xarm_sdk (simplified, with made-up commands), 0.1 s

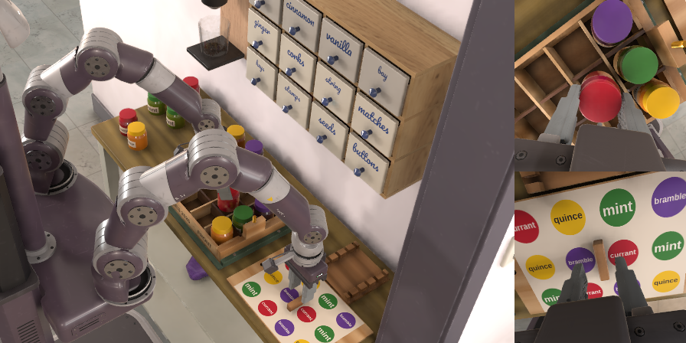R 391 -388 58, 1 1 -100, 0 -100 -1, 36. L 409 -69 108, 17 -16 -97, -71 -71 0, 47. Base. Camera -298 -1073 1357, 45 56 -70, 81 -59 4
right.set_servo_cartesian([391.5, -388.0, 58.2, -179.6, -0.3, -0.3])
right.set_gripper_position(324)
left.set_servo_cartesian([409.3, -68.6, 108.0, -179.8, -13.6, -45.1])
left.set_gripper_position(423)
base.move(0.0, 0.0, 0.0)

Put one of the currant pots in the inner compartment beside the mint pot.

right.set_servo_cartesian([391.5, -388.1, 58.2, -179.6, -0.3, -0.3])
left.set_servo_cartesian([409.1, -68.6, 87.1, -179.8, -13.7, -45.1])
left.set_gripper_position(333)
base.move(0.0, -0.1, 0.0)
